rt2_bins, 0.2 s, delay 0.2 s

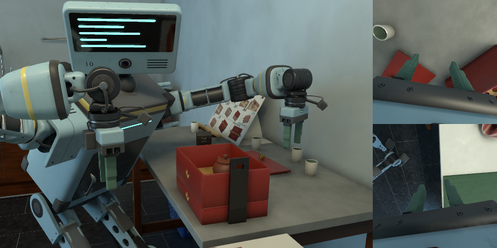R 411 -336 191, 1 0 -100, 88 -48 1, 41. L 608 301 164, 0 0 -100, -13 -99 0, 66. Base. Camera 955 -837 479, -55 81 -22, 83 56 1

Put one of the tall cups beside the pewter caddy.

0 128 128 128 128 128 128 161 132 159 119 128 128 143 102 128 128 128
